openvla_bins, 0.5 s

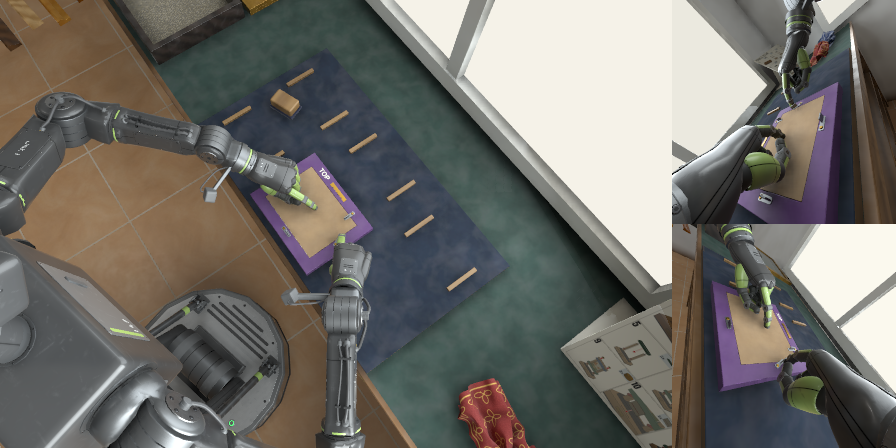R 17 90 1027, 3 17 98, 14 -98 17, 0, tips 33 78 94, 25 108 122, 5 40 64, -10 37 59, -22 38 55. L -101 -64 1093, 34 34 88, -89 -20 42, 0, tips 33 -78 94, 29 -109 121, 5 -40 64, -10 -38 58, -22 -38 54. Base. Camera 1042, -1 -31 -95

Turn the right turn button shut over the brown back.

137 122 130 128 107 64 0 128 128 128 131 129 128 128 128 128 128 128 128 128 128 128 128 128 128 128 128 128 0 128 128 128 128 128 128 128 128 128 128 128 128 128 128 128 128 128 128
